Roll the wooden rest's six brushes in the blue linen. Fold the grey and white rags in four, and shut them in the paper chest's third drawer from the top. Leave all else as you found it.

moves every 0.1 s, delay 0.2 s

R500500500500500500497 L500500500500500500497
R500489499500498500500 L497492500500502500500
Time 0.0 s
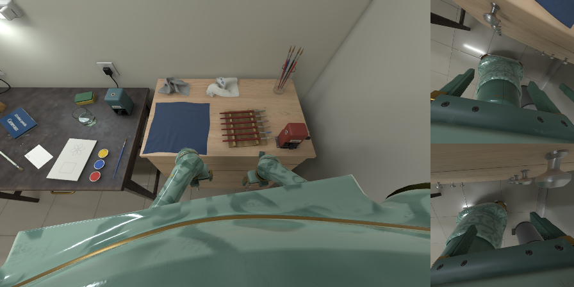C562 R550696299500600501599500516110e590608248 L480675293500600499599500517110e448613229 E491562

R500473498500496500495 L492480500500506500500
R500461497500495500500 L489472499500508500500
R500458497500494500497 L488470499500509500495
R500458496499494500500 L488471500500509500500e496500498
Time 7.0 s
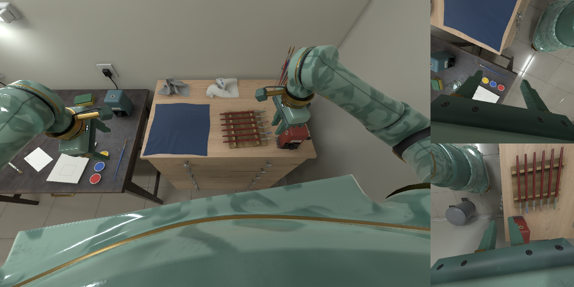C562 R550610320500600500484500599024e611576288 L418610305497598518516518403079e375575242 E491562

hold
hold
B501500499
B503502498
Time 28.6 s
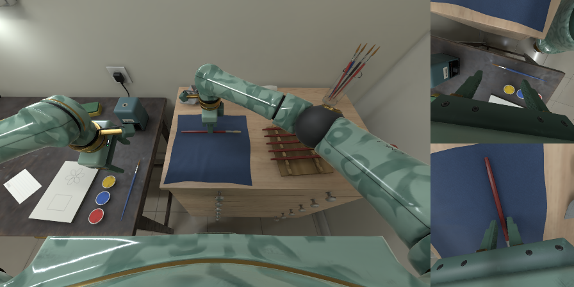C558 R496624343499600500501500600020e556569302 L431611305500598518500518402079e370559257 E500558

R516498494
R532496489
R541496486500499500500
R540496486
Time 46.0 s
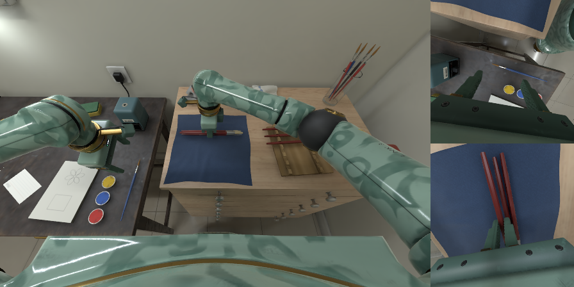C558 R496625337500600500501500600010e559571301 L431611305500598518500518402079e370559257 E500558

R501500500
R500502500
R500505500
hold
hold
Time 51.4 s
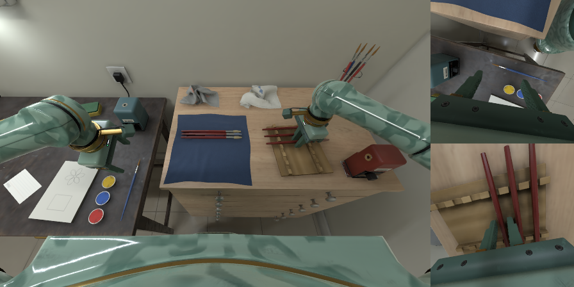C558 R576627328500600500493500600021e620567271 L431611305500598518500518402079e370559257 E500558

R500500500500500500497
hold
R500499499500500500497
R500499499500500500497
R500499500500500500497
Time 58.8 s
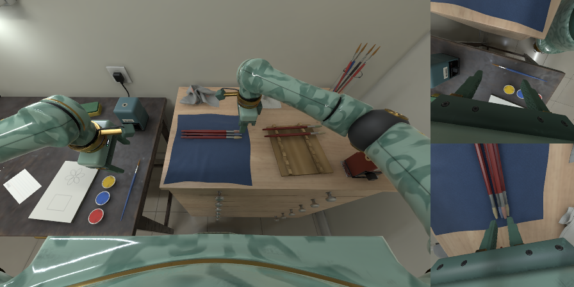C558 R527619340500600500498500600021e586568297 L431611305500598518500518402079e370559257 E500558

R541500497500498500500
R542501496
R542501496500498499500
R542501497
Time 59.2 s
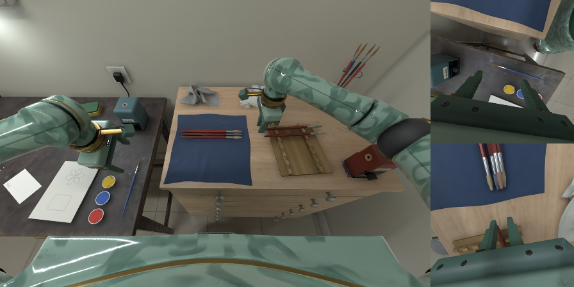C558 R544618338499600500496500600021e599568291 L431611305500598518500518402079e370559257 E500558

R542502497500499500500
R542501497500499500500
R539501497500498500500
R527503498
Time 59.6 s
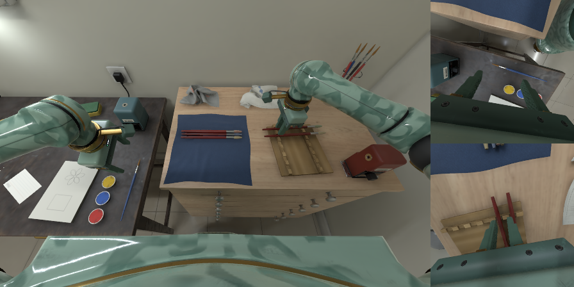C558 R562619337500600500494500600021e611567283 L431611305500598518500518402079e370559257 E500558

R514506499
R506507499
R505506500
R504504500
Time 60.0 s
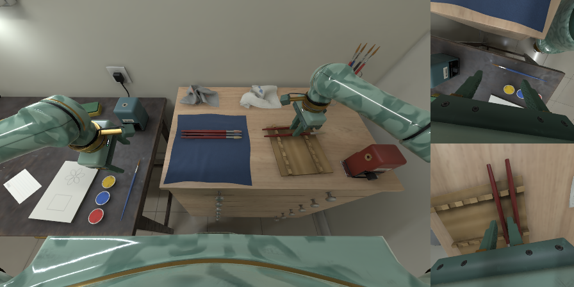C558 R574621336499600500492500600021e616566277 L431611305500598518500518402079e370559257 E500558

hold
hold
hold
R499504499
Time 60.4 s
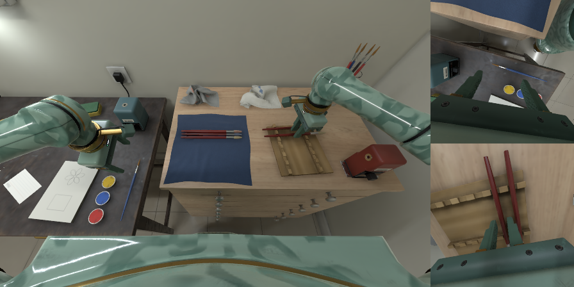C558 R575622336500600500493500600021e617567277 L431611305500598518500518402079e370559257 E500558

R499508499
R500511499
R500510500
R500506500
hold
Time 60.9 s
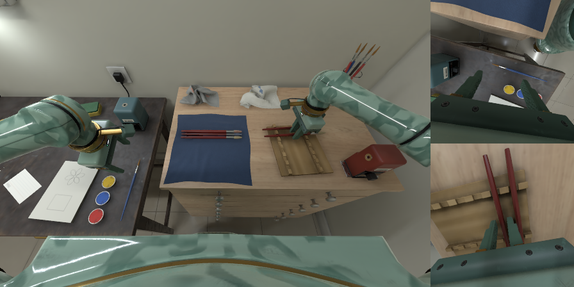C558 R575625336500600500493500600021e616568276 L431611305500598518500518402079e370559257 E500558

hold
R500499499500500500497
hold
R500500500500500500497
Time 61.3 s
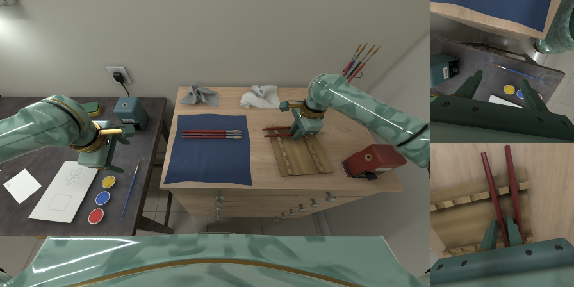C558 R575627336500600500493500600021e616569276 L431611305500598518500518402079e370559257 E500558

hold
R500500500500500500497
hold
R500499499500500500497
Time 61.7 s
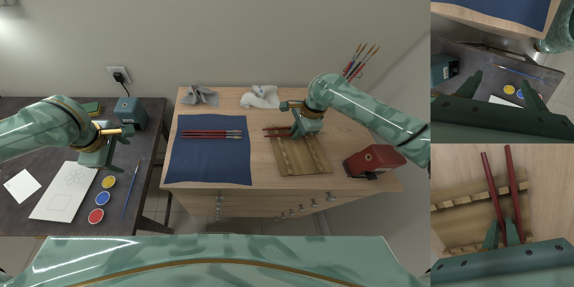C558 R575627336500600500493500600013e616569276 L431611305500598518500518402079e370559257 E500558

hold
R500499500500500500497
hold
hold
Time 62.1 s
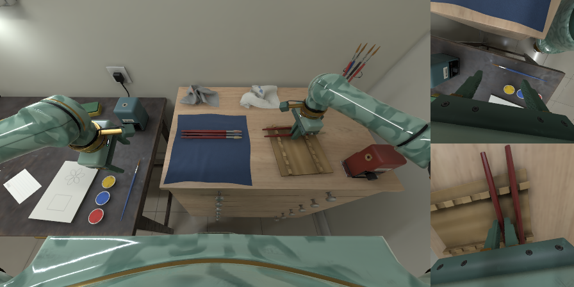C558 R575627336500600500493500600011e616569276 L431611305500598518500518402079e370559257 E500558

hold
R499494499
R499487499
R499484500
R495485500
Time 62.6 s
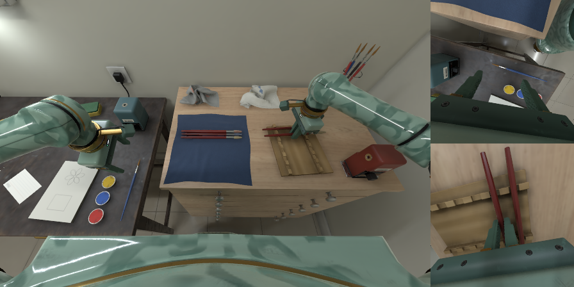C558 R575625336500600500493500600010e616568276 L431611305500598518500518402079e370559257 E500558

R481489500500501500500
R465494500
R457496501500501500500e477507519
R455497501500502500500
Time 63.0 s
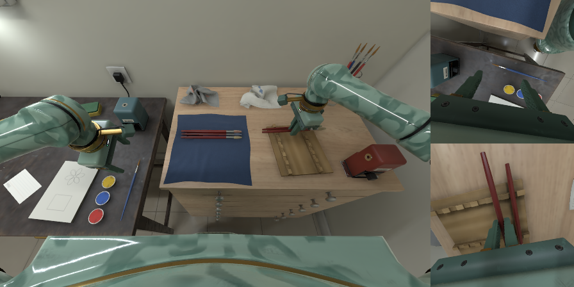C558 R569620336500600500493500600010e615566278 L431611305500598518500518402079e370559257 E500558

R456496501
R457496501500501500500
R456497500500501500500
R456497500500502500500
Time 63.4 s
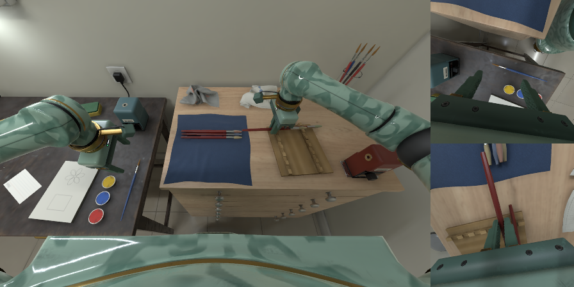C558 R551619337500600500495500600010e605568286 L431611305500598518500518402079e370559257 E500558

R455498501
R454500501500501500500
R453501500500501501500
R454501500500501501500
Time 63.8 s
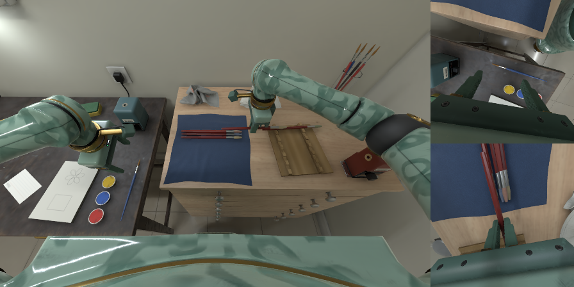C558 R532618338500600500497500600010e593568294 L431611305500598518500518402079e370559257 E500558

R454501501500501500500e460503510
R454500501501501500500e458502508
R453500501501501500500
R456500500500501501500
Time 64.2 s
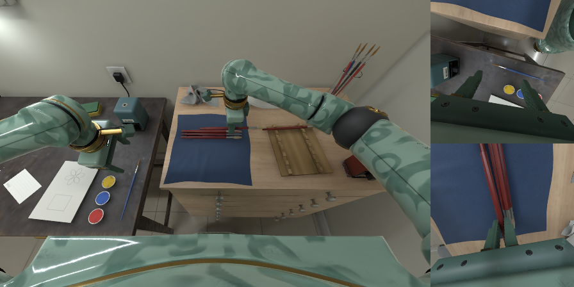C558 R513619338500600499499501600010e577568300 L431611305500598518500518402079e370559257 E500558

R470504500500501501500
R486507500
R494508499
R496507499
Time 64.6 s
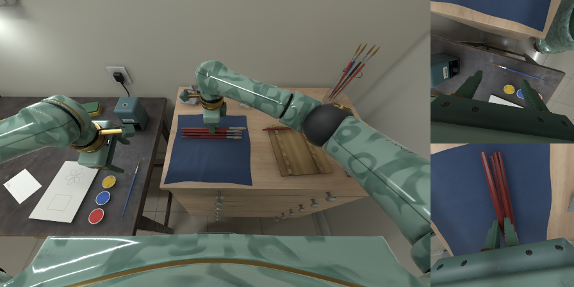C558 R498620338500600499501501600010e561568302 L431611305500598518500518402079e370559257 E500558

R497504500
R499501500
hold
hold
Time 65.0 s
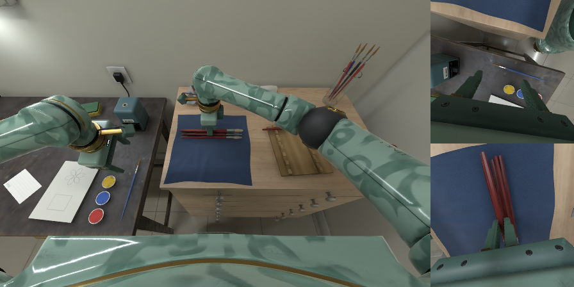C558 R496623338500600500501500600010e558570301 L431611305500598518500518402079e370559257 E500558

R500503500
R500505500
R500504499
hold
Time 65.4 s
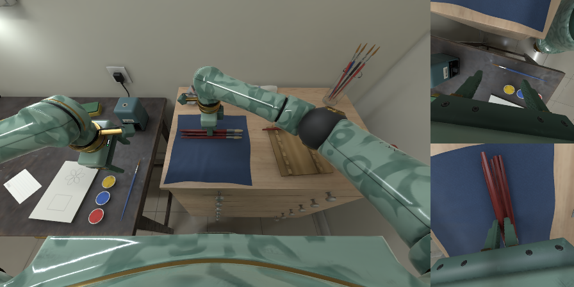C558 R496624338499600500501500600010e558570301 L431611305500598518500518402079e370559257 E500558

hold
hold
R500500500500500500503
hold
R500499500500500500508
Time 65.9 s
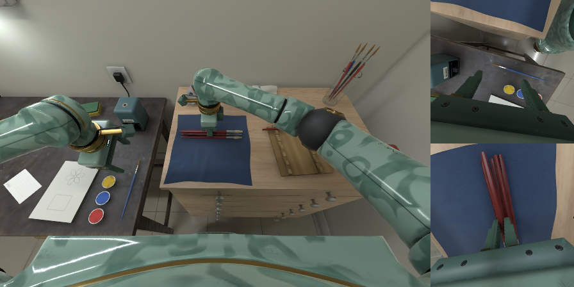C558 R496624338499600500501500600010e558571301 L431611305500598518500518402079e370559257 E500558

hold
hold
hold
R500497499
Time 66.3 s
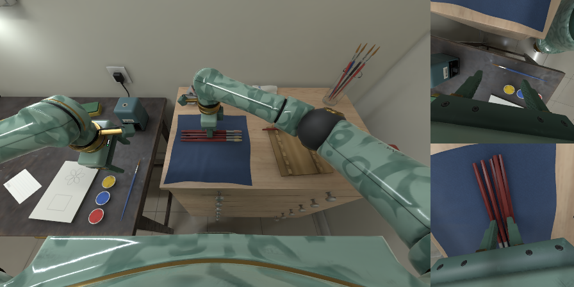C558 R496624338499600500501500600021e558570301 L431611305500598518500518402079e370559257 E500558

R500493499
R501490500
R500489500
R500491500
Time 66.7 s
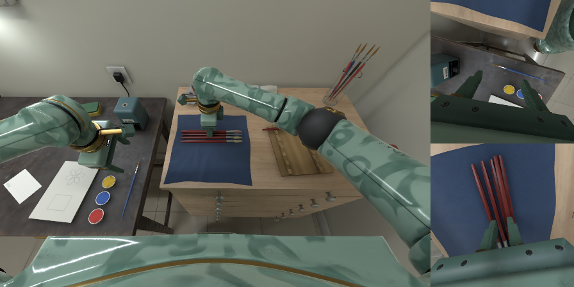C558 R496623338500600500501500600021e558570301 L431611305500598518500518402079e370559257 E500558

hold
hold
hold
R516499500
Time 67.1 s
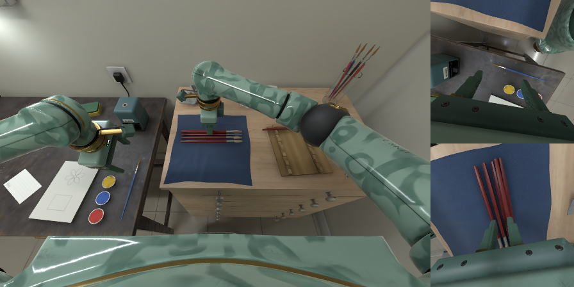C558 R496620338499600500501500600021e559568302 L431611305500598518500518402079e370559257 E500558

R532498501
R541498503500499500500
R540498503
R539498502500499500500
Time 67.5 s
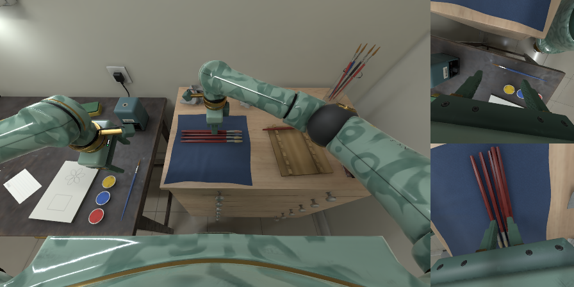C558 R502620339500600500501500600021e565568302 L431611305500598518500518402079e370559257 E500558

R539498502
R540498503500499499500
R540498503e529501491
R540498503500499500500e528502489
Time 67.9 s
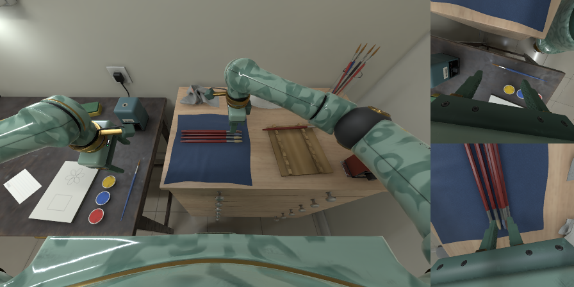C558 R519619340499600500499500600021e580568299 L431611305500598518500518402079e370559257 E500558

R540498503500499500500
R540499503500498500500
R541501502
R541501503
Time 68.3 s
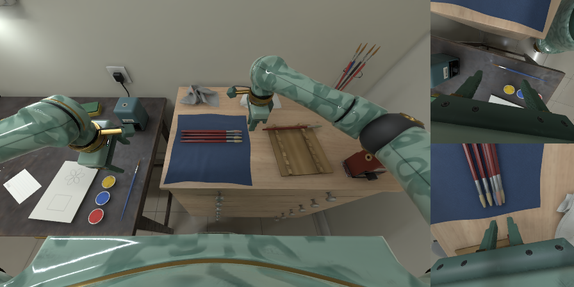C558 R536618341500600500498500600021e592568295 L431611305500598518500518402079e370559257 E500558

R541501503500499500500
R541501504500498500500
R541501504
R541502503500498499500
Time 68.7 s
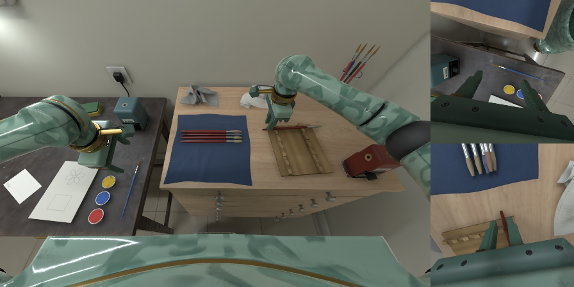C558 R553619343499600500496500600021e602568289 L431611305500598518500518402079e370559257 E500558

R538502503
R526503502500499500500
R514505500
R507507499
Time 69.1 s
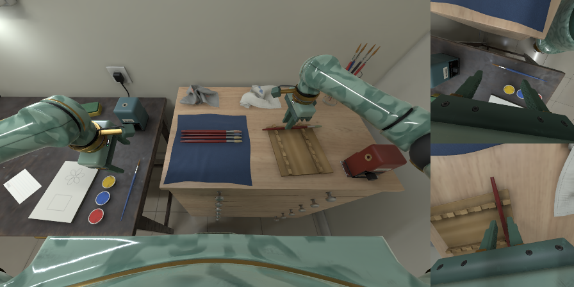C558 R570619344500600500493500600021e610567284 L431611305500598518500518402079e370559257 E500558

R505506500
R503504500
hold
hold
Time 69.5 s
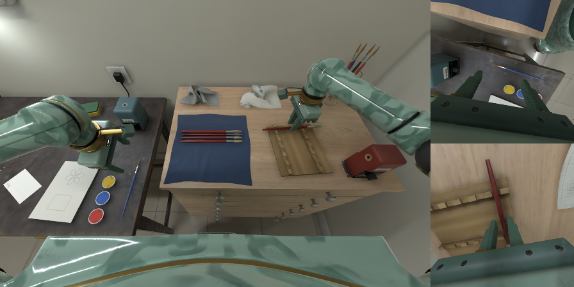C558 R574622344500600500493500600021e611567282 L431611305500598518500518402079e370559257 E500558

hold
R500504500
R500508500
R500510499
R500509499
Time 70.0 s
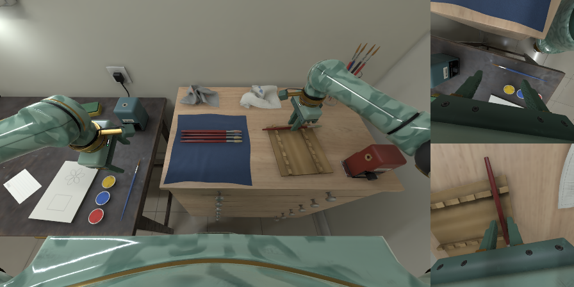C558 R575623344500600500493500600021e611568282 L431611305500598518500518402079e370559257 E500558

R500506500
hold
hold
R500500499500500500497
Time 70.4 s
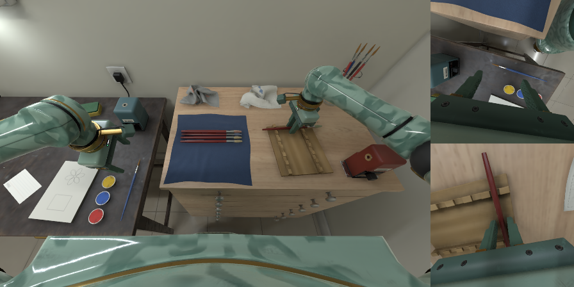C558 R575627344500600500492500600021e610570281 L431611305500598518500518402079e370559257 E500558

hold
R500499499500500500497
R500499500
R500499500500500500497
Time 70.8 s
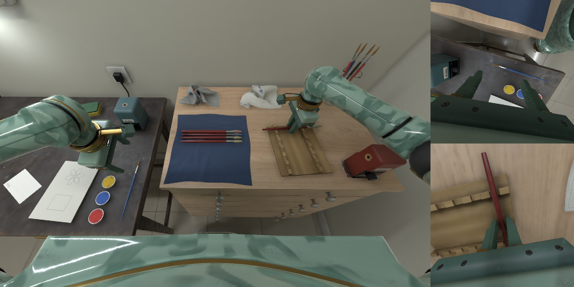C558 R574627344500600500492500600018e610570281 L431611305500598518500518402079e370559257 E500558

hold
R500500499500500500497
hold
hold
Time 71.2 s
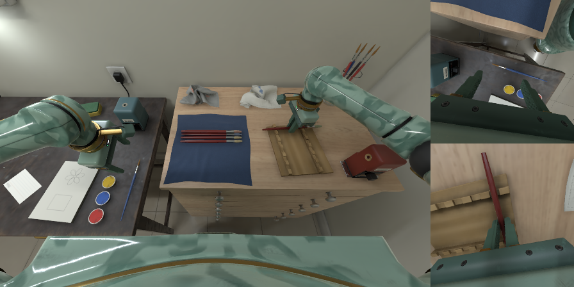C558 R574627344500600500492500600012e610570281 L431611305500598518500518402079e370559257 E500558

hold
R500500500500500500497
R500499500500500500506
R499494500
R499487500
R498484500
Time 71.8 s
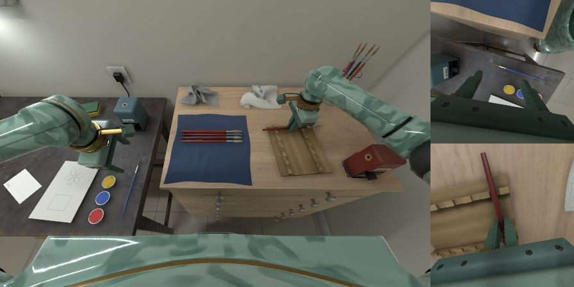C558 R574627344500600500492500600010e610570281 L431611305500598518500518402079e370559257 E500558

R496484499
R481489494500501500500
R466494490
R457497488500501500500
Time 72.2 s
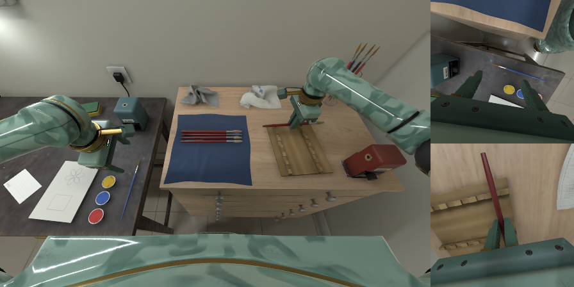C558 R573621344500600500493500600010e611567282 L431611305500598518500518402079e370559257 E500558

R456496488499502500500e483505511
R457496487
R457497487500501500500
R457497487500501500500
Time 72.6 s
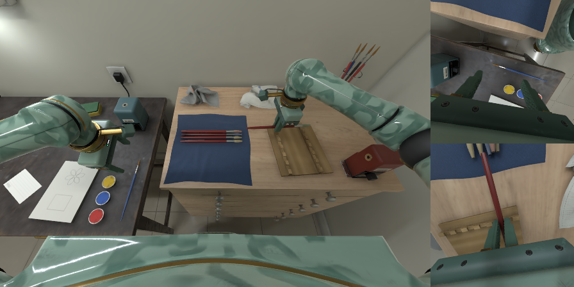C558 R555619339500600500495500600010e606568286 L431611305500598518500518402079e370559257 E500558

R456497488500502500500
R456499488
R455502489500501501500
R454504489500501501500
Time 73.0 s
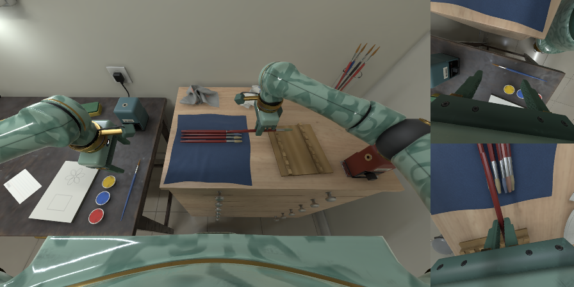C558 R537618334500600500497500600010e597569292 L431611305500598518500518402079e370559257 E500558

R454504490500501500500
R454503490500501500500e464506510
R454503489500501500500e463507507
R454504489
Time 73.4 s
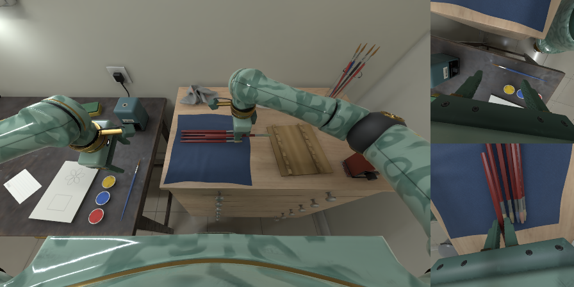C558 R518620330500600500499500600010e584570297 L431611305500598518500518402079e370559257 E500558

R457505490501501500500
R470509493
R485512498500501501500
R493514500
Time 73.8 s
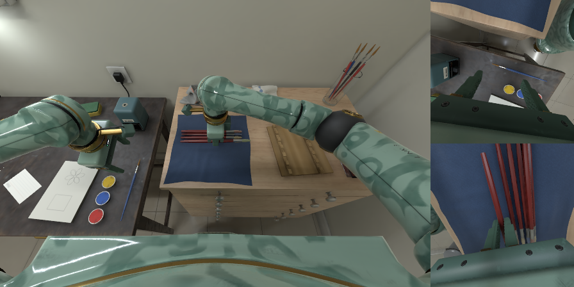C558 R499622326501600500500500600010e568571300 L431611305500598518500518402079e370559257 E500558

R495514500
R496509501
R499503503
R501500505
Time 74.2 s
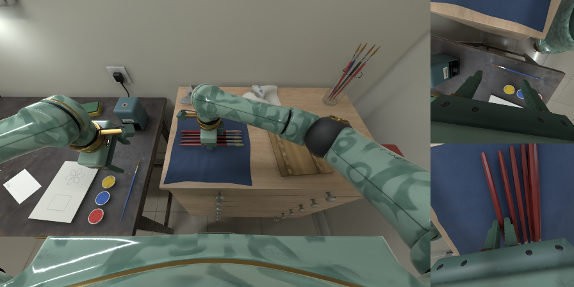C558 R496628326500600499501501600010e563575299 L431611305500598518500518402079e370559257 E500558

R501499504
R500499504
R500499504
R500499505
